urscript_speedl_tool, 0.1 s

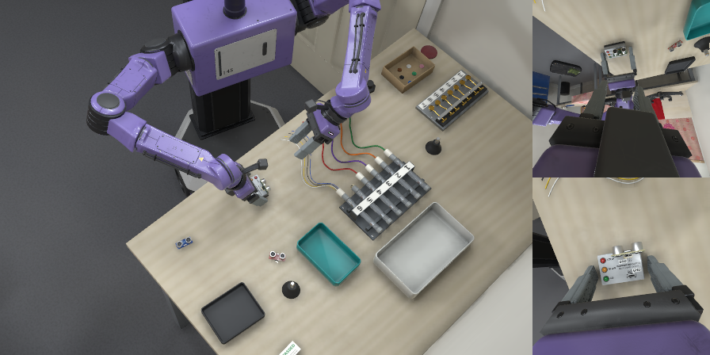R 10 1562 782, 39 89 23, 50 0 -87, 88. L 127 1393 825, -62 72 -30, 20 -23 -95, 49. Base. Camera 1580, 3 89 46, 100 -3 0

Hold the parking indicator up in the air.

speedl(in_tool([0.006, -0.001, -0.002, 0.00, 0.00, 0.00]), a=5) # right
rq_move(125) # right
speedl(in_tool([0.000, 0.000, 0.000, 0.00, 0.00, 0.00]), a=5) # left
rq_move(122) # left
set_base([0.000, 0.000, 0.00])
